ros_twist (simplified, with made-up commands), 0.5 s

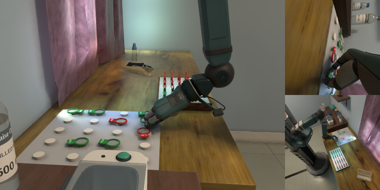R 472 233 20, 67 -18 -72, 28 96 3, 9, tips 15 29 124, 15 63 126, 7 43 74. Base. Camera 85 833 354, 54 -77 -33, -82 -58 0

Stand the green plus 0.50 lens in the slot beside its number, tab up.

twist: {linear: {x: 0.000, y: -0.005, z: 0.053}, angular: {x: 0.03, y: 0.02, z: -0.03}}
gripper: {position: 0.000}
thumb: {thumb_x: -0.001, thumb_y: 0.003, thumb_z: -0.001}
index: {index_x: 0.001, index_y: -0.004, index_z: 0.000}
middle: {middle_x: 0.000, middle_y: 0.000, middle_z: -0.009}
cmd_vel: {linear: {x: 0.000, y: 0.000}, angular: {z: 0.000}}
